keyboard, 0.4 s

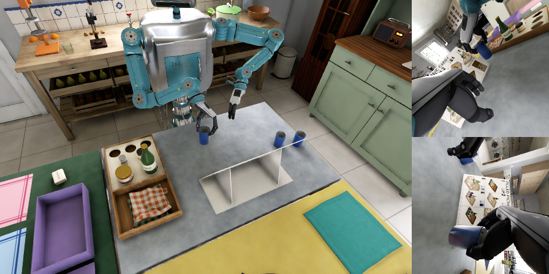R 8 740 736, -19 82 -54, 94 0 -35, 46, tips 16 14 125, 21 75 126, 4 74 125. L 156 786 914, -4 99 -17, 27 17 95, 45, tips 15 -17 124, 21 -77 125, 4 -77 125. Base. Camera 928, 1 73 69, 100 -2 0

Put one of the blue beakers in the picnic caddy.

R> x15 L> x1 B -4 -20 -2.6
